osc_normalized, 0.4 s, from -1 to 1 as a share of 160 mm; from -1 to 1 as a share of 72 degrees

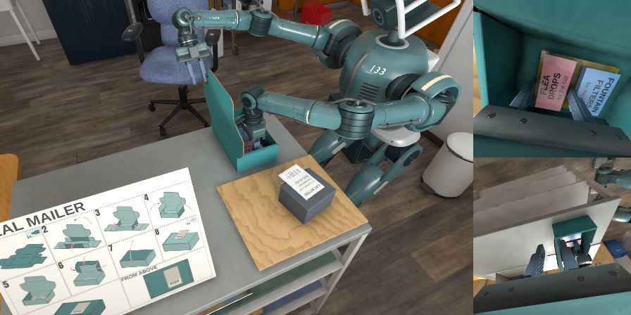R 602 -282 175, -3 49 -87, -100 1 4, 30. L 511 -30 25, 0 -1 -100, -2 -100 1, 63. Base. Camera 874 643 757, -29 -63 -72, -91 41 0

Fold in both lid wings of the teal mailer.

[0.000, 0.000, 0.000, 0.000, 0.000, 0.000, 0.46, 0.004, 0.044, 0.449, -0.004, 0.006, 0.017, 0.45, 0.000, 0.000, 0.000]
